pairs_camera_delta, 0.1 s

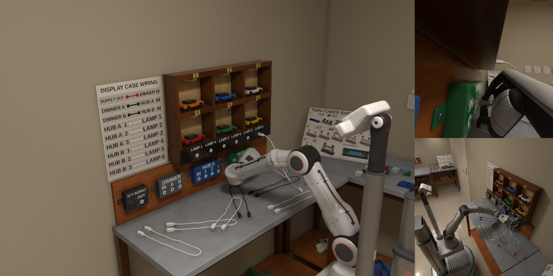R 222 130 2006, 9 28 96, 63 -76 16, 5, tips 22 48 153, 25 86 157, 9 64 89, -14 62 79, -31 60 72. Base. Camera 835, -4 -95 -31

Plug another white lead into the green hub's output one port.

position x=+1 y=-1 z=-2 grip=+1 thumb thumb_x=+2 thumb_y=-1 thumb_z=+1 index index_x=+0 index_y=+1 index_z=+0 middle middle_x=+0 middle_y=-1 middle_z=+8 ring ring_x=+0 ring_y=-3 ring_z=+8 little little_x=+1 little_y=-3 little_z=+7 | base forward=+0 left=+0 turn_left=+0.0
